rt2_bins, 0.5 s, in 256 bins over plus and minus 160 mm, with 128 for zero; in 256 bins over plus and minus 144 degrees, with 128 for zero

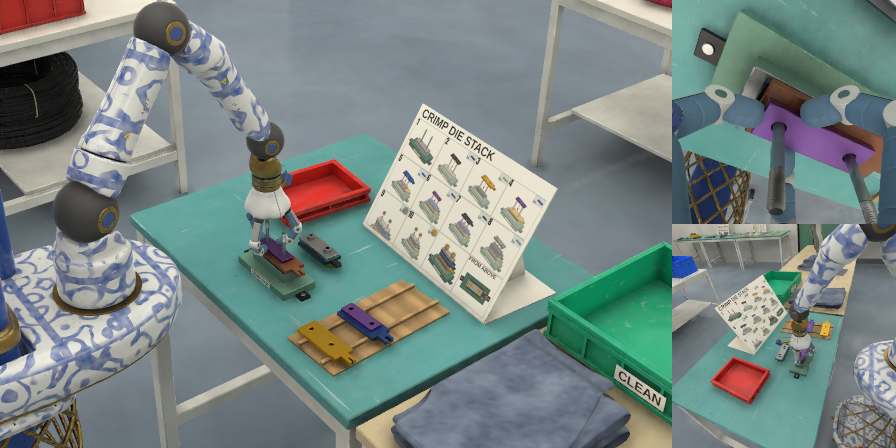R 453 29 56, 0 0 -100, -1 -100 0, 28, tips 0 -23 131, 19 10 131, -19 10 131. Base. Camera -522 -1468 1279, 51 66 -55, 80 -60 1

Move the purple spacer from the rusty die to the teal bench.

0 128 128 150 128 128 128 231 128 128 128 128 128 128 128 128 128 128 128 128
